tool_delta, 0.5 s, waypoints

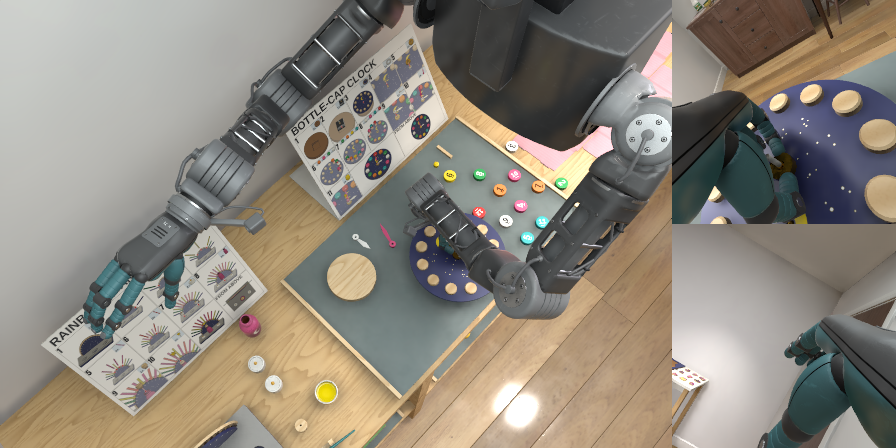R -329 790 232, -40 67 -62, -44 -74 -52, 96, tips 15 -12 123, 21 106 124, 4 106 125, -13 107 122. L 187 1398 540, 0 100 -1, -86 0 51, 11, tips 19 -28 107, 19 -64 109, 6 -45 63, -10 -43 56. Base. Camera 1439, -7 91 41, 100 8 0

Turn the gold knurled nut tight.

R500500500t500500500i500500500r500500500 L500501500500500475509t499506501i499493499m500500502r500500502
